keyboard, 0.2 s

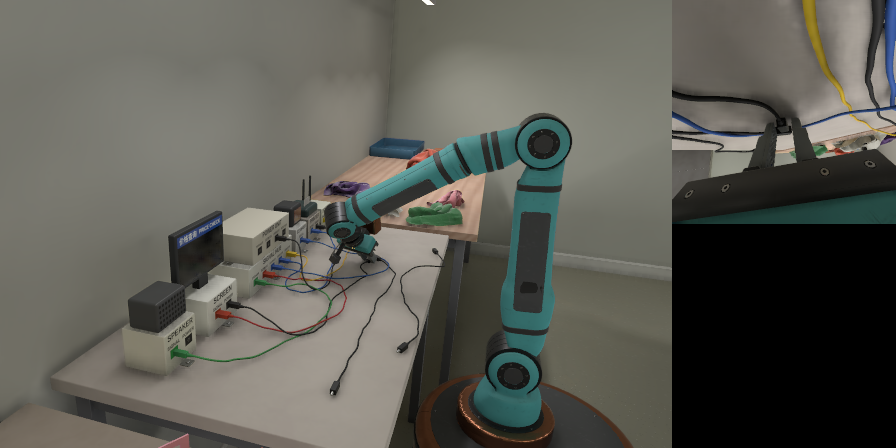R 123 585 1466, 43 71 56, -80 0 60, 22. Camera 602, 1 31 95, 100 -4 0

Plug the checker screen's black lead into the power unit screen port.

> x22
